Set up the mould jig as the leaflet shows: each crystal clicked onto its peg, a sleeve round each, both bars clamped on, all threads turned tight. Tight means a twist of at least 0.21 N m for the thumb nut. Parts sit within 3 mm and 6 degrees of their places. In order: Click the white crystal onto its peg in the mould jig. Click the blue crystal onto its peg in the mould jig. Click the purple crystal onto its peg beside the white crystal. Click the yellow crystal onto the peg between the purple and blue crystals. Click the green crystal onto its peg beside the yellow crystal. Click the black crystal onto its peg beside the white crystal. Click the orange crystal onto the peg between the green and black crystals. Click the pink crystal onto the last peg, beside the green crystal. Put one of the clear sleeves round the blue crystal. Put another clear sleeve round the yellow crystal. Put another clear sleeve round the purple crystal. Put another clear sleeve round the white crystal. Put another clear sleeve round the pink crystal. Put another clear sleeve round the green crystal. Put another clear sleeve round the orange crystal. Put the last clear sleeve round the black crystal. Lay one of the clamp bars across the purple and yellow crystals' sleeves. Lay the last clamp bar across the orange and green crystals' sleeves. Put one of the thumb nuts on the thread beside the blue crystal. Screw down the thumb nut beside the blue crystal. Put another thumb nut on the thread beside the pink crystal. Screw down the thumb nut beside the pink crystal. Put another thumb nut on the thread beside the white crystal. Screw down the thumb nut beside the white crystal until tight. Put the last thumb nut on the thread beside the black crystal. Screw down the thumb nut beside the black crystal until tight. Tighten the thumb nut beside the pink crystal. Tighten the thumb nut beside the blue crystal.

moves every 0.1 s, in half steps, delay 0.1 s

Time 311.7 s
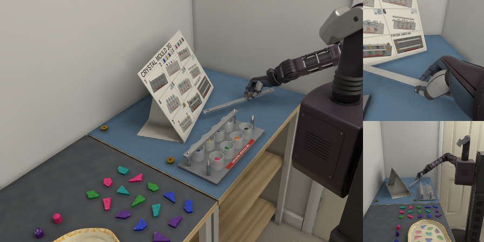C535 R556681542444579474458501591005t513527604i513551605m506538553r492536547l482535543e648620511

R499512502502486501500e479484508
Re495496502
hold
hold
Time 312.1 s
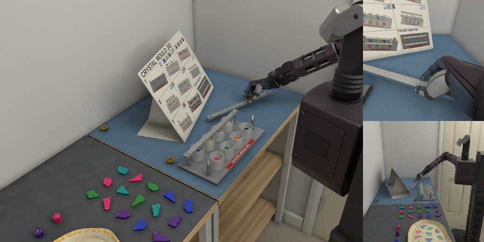C535 R556684543446578469450500586005t513527604i513551605m506538553r492536547l482535543e644617513

hold
hold
R498500495
hold
hold
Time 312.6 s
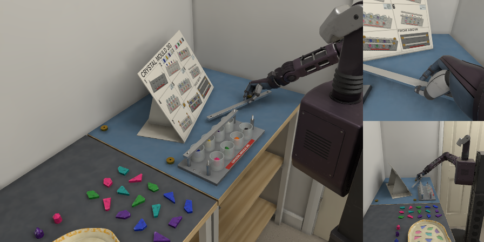C535 R555684542446579469450500587005t513527604i513551605m506538553r492536547l482535543e644618513

hold
R500508496
R500518496
R499520497
R499516497
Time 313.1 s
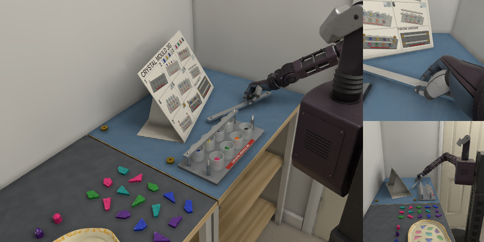C535 R555686542447579469450500586005t513527604i513551605m506538553r492536547l482535543e645620513

R499512497
R499508497
hold
hold
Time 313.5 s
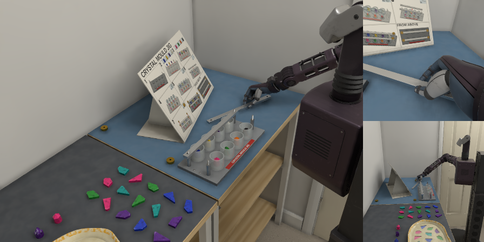C535 R555689542446578469450500586005t513527604i513551605m506538553r492536547l482535543e644622513

hold
Rt502513496i502487495
Rt500499500i500499500
Rt500498500i500502500
Rt500496500i500504500
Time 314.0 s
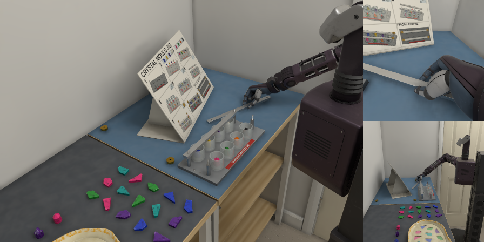C535 R555690542446578469450500587008t513525604i513552605m506538553r492536547l482535543e644622513

Rt500493500i500508500m500500502r500500501l500500501
Rt500492500i500508500m500499504r500497503l500498504
Rt500495500i500505500m500500505r500498505l500499503
Rt500499500m500500505r500499503l501498505
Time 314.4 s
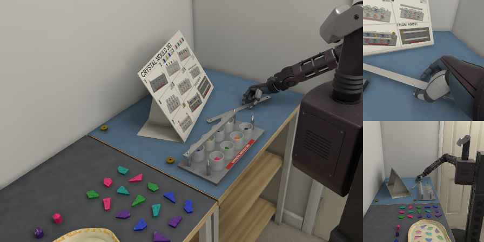C535 R555689542446578469450500587018t513518604i513560605m506537556r492534549l482534545e644622513

Rm500500505r500500502
Ri499500500m500499504r500501503
R499482497
R499454497r500501503l500500501e509474495
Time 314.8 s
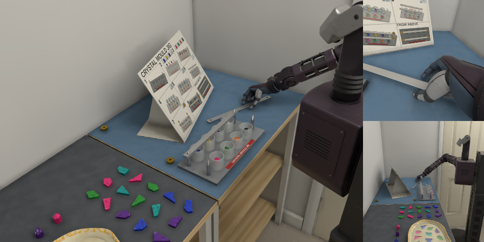C535 R555689542446578469450500587018t513518604i513561605m506537561r492534553l482533549e644622513

R499428497r500500502l500500501e523472488
R500412496m500500501e531486485
R498414495e531496485
R500428496e520496489
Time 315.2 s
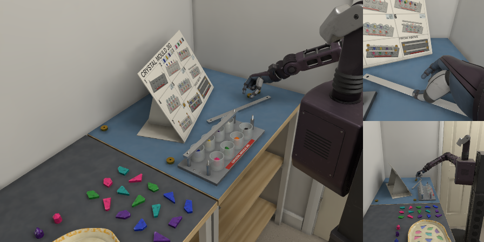C535 R556674542446578469450500587018t513518604i512561605m506536562r492534555l482533550e648618511

R497454497
R497478497
hold
hold
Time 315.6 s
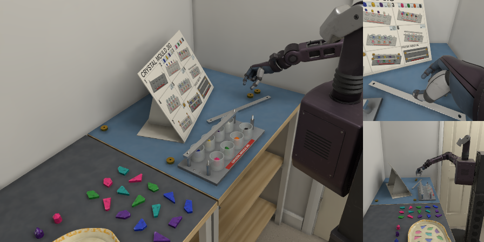C535 R555666542446578469450500587018t513518604i512561605m506536562r492534555l482533550e651617510

hold
hold
R500500500
hold
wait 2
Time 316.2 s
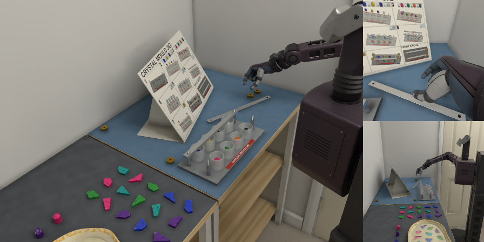C535 R556666542446578469450500587018t513518604i512561605m506536562r492534555l482533550e651617510

Rt499499500i500501500
Rt499493501i501508501m499501509
Rt499483501i503518501m498509527
Rt500476500i506523500m498535540
Rt501478498i505519499m499546534
Ri505512498m501543517
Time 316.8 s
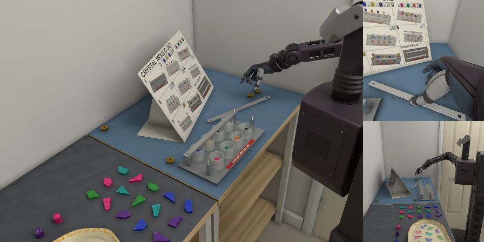C535 R556666542446578469450500587056t512499606i516581606m503553597r492534555l482533550e651617510

Rm502526502
Rt500497499m502512499
hold
hold
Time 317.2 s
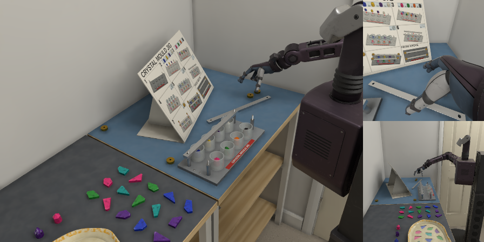C535 R556666542446578469450500587081t513490603i520589604m505589605r492534555l482533550e651617510

R485498489508498486500t500516501i500489501m500488500
R471498482514498473500m500488500
R463500479518500469500t500515501i500487500m500488500
R467506481519502467500t500512500i500490500m500488500
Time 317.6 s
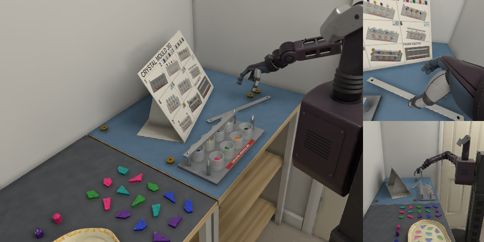C535 R552666540456586474449501586063t513503605i520579606m505579605r492534555l482533550e648615511

R474516484519500467500t500513500i500489500m500488500
R480524486518500469500t500508500i500488500m500488500
R485530489518500469500t500505500i500490500e440482512
R488532492519500467500t500503500i500495500m500495500
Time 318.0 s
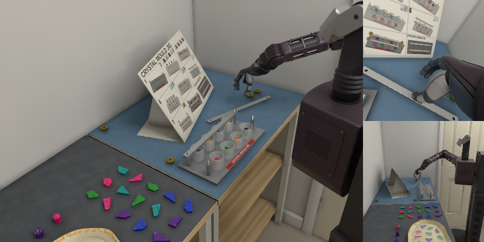C535 R548671538477596486450501586038t513515605i520565605m506566605r492534555l482533550e636611515

R492532494521500468500i500497500m500496500
R494530495518500471500i500498500m500498500
R497520497511500481500t500510498i499493499m500494498r500500499l500500499
Rt500501500i500499500m500499500r500499500l500499500
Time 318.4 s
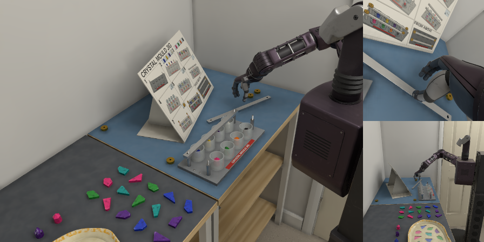C535 R547677538499600499450500586031t513517605i520561605m505561605r492534555l482533550e624608517

R500500496i500501500l500500501
Rr500500501l500500501
R499500497
R500512496500498500500
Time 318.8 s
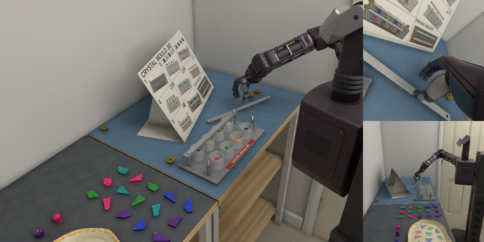C535 R547678538500600500450500587029t513519605i520560605m506560605r492534555l482533550e622608517

R501526494e506530505
R500538496
R501542498
R501538498502500501500
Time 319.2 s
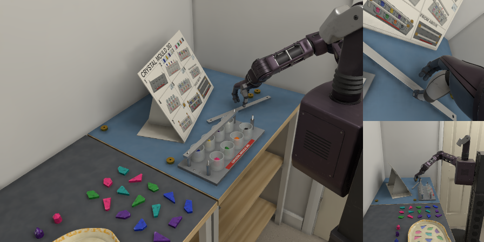C535 R547684537500600499449501586030t513518605i520560605m506560605r492534556l482533550e623613518

R502530496
R499516497
R499504497
hold
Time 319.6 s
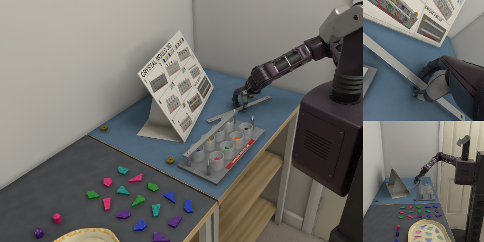C535 R547689537500600500449500586030t513518605i520560605m506560605r492534556l482533550e622617518

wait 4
R498502499
R500504500
R499504497
R499498497
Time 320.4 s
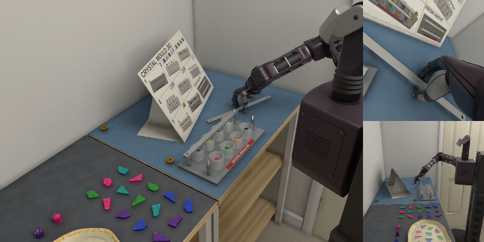C535 R547690537500600500449500586030t513518605i520560605m506560605r492534556l482533550e622617518

hold
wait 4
R501500498t500506500i500495500m500495500
hold
Rt500506500i500495500m500495500
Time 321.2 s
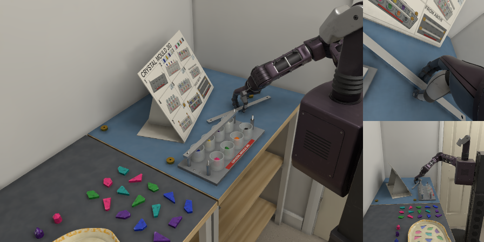C535 R547690537500600500449500586028t513519605i520560605m505560605r492534556l482533550e622617518

Rt500505500i500495500m500495500
Rt500505500i500495500m500495500
Rt500505500i500495500m500495500
Rt500502499i500498499m500499499
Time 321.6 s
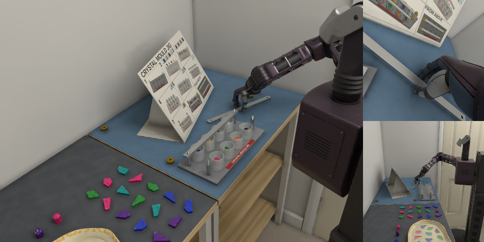C535 R548690537500600500449500586017t513524605i520553606m506553606r492534556l482533550e622617518

Rt500510497i499496499m500496498r500500499l500500499
Rt501517494i499493497m499493496r500500497l501500498
Rt502521492i499491497m499491496
Rt502520493m499491496l501500498
Ri499491497r500500498l501500498
Rr500500498
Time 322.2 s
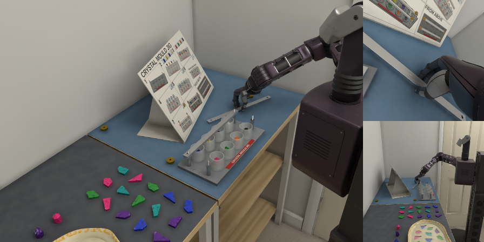C535 R548690537500600500449500586013t513527604i520552605m505552605r492534553l483533548e622617518

Rr500500498l500500498
hold
Rr500500498l500500498
hold
R499490497501498498500
R498460495501494498500i498490497r500501498l500501498
R495430487500490500500
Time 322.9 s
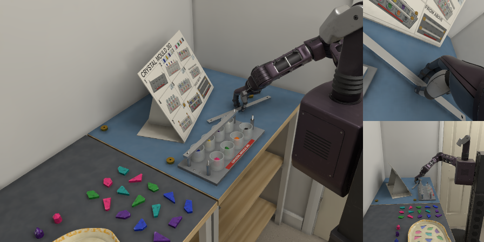C535 R548689537500600500449500586013t513527604i520552605m505552605r492534550l482533545e622617518

R492408468500488500500
R488406449500486500500e514446489
R481422426500486500500r499501499l500501499e496450489
R474444407500486500500e482460492
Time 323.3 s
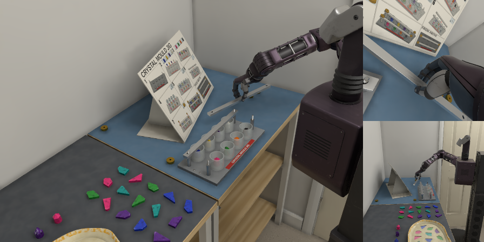C535 R546673532500600500442500581013t513527604i520552605m505552605r492534548l482534543e625608516

R471470393500484500500e465472495
R469486388500484500500
R470494386500484500500
R472498387498486499500
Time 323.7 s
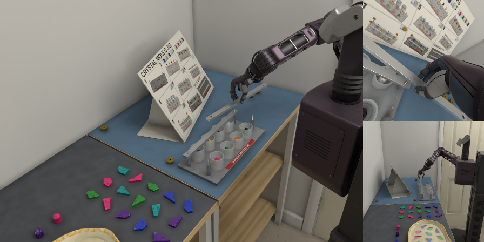C535 R541665511500600501433499575013t513527604i520552605m505552605r491535547l482535543e618601515

R470500386500484500500e417464480
R469502388500484500500e406450466
R472504391500486500500e405448457
R475508403498488499500e411456453
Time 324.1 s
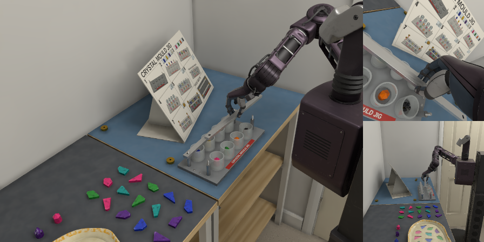C535 R535666488500600501425499567013t513527604i520552605m505552605r491535547l482535543e601595512

R481514426498490499500e427472458
R489518451500492500500e450492475
R495512476
hold
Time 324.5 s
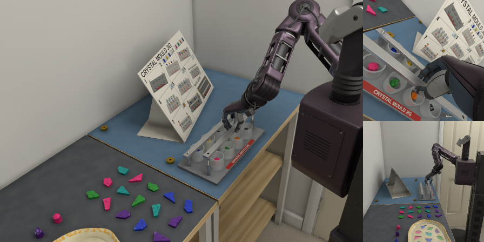C535 R531668472500600501421499561013t513527604i520552605m505552605r491535547l482535543e585589503

hold
R498500499497500501500
R498502499
R498504499497500503500
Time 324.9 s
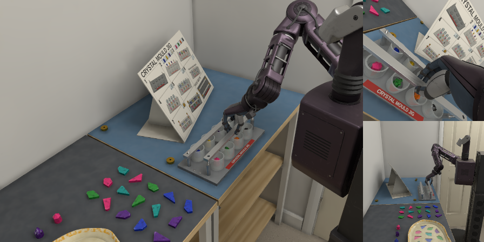C535 R531669471500600500421500561013t513527604i520552605m505552605r491535547l482535543e585590503

R499504497
hold
R501500498
hold
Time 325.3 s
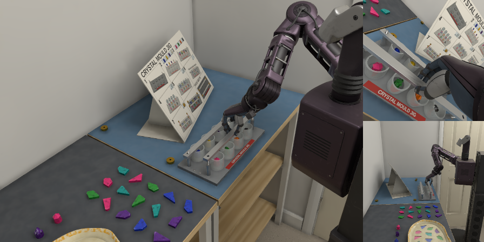C535 R531670471498600498421500561013t513527604i520552605m505552605r491535547l482535543e585591504

hold
hold
R499500497
R499502497
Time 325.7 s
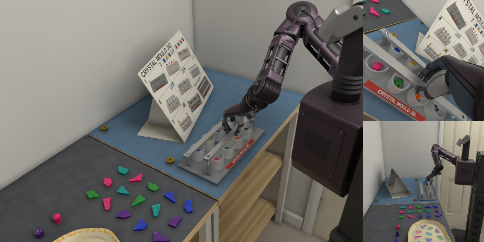C535 R531670471498600498421500561013t513527604i520552605m505552605r491535547l482535543e585591504

hold
R499502497
R499506497
R499510497
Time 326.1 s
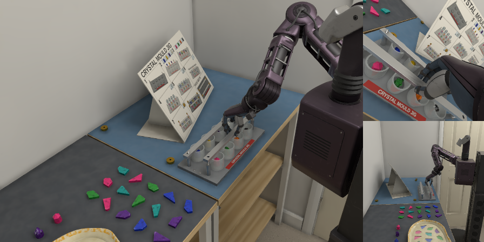C535 R531671471498600498421500561013t513527604i520552605m505552605r491535547l482535543e585592505

hold
hold
hold
R501510498
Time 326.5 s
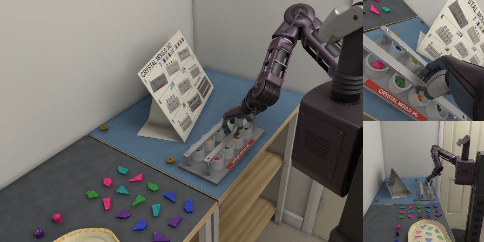C535 R531672471498600498421500561013t513527604i520552605m505552605r491535547l482535543e584593505

R501520498i498489496m500492497r500501500
R498522499
R498514499
R499508497
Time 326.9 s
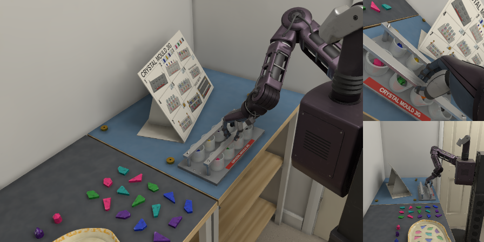C535 R530676471498600498421500561013t513527604i519552605m505552605r491536547l482535543e583596506

hold
hold
R501502498498500499500t501510497i499494498m500496498
Rt501500500i500499500m500499500
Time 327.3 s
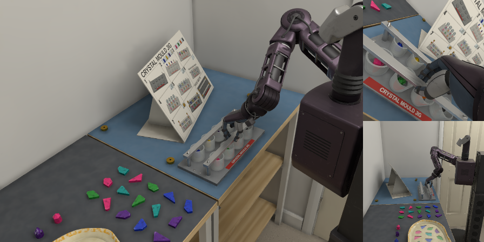C535 R530676471498600498421499561013t513527604i519552605m505552605r491536547l482535543e582597506

Rt500498500i500502500m500502500
Rt500496500i500504500m500504500
Rt500494500i500507500m500507500r500500501l500500501
Rt500494500i500507500m500507500r500500503l500498504
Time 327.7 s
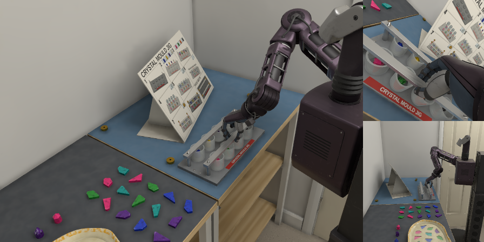C535 R531677471498600498421500561019t513523604i519555605m506555605r491536547l482535543e583597506

R499498497t500496500i500504500m500504500r500499503l500499503
Rr500498505l501499505
Rr500499503
Rm500499500r500500503l501499503
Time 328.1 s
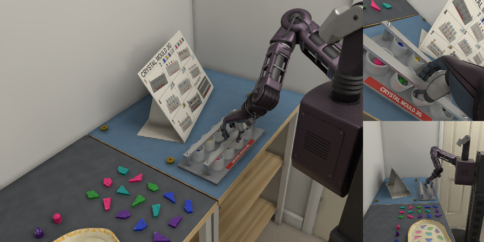C535 R531677471498600498421500561029t513519604i520560606m506560605r491535552l482533547e583597506

R499486497r500500502
R499466497l500500501e513468491
R501452498r500500501l500500501e520456489
R501452498r500500501e522460490
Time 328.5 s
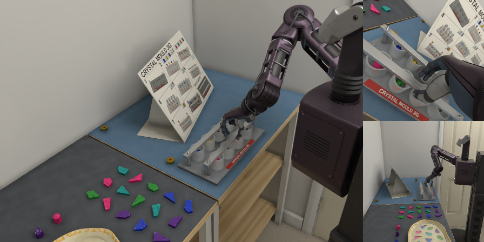C535 R531672471498600498421500561029t513519604i520560606m506559605r492534554l482533549e584594505

R499464497e517472492
hold
R498496499r500499501
hold
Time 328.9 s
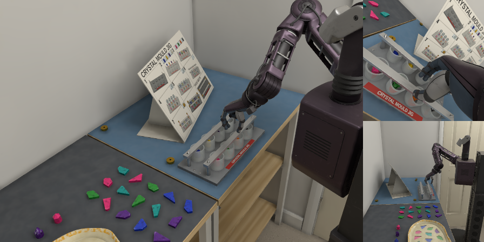C535 R531666471498600498421500561029t513519604i520560606m506559605r492534555l482533550e587588504

hold
Ri500501500
Rt500494501i499508501m499494497
Rt500483501i497519501m499484482
Rt500475499i495524499m499478466
Rt500476498i495521497m500484466
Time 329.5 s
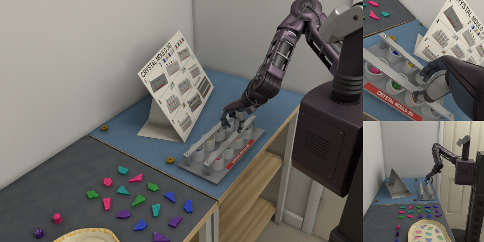C535 R531666471498600498421500561035t513513605i519568607m505552600r492534556l482533550e587588504

Ri498512497m500494476
Ri497505498m501499488
hold
hold
